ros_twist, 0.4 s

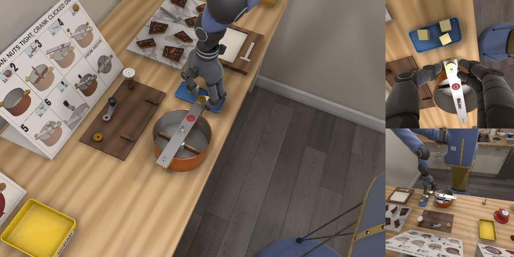R 711 -122 118, 0 0 -100, -98 22 0, 36, tips 0 -30 176, 15 29 178, -15 28 178. Camera 467 454 901, 22 -49 -84, -86 -50 7

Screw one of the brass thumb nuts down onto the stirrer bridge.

twist: {linear: {x: -0.001, y: 0.008, z: -0.002}, angular: {x: 0.00, y: -0.01, z: 1.84}}
gripper: {position: 0.036}
thumb: {thumb_x: 0.000, thumb_y: 0.000, thumb_z: 0.000}
index: {index_x: 0.000, index_y: 0.000, index_z: 0.000}
middle: {middle_x: 0.000, middle_y: 0.000, middle_z: 0.000}
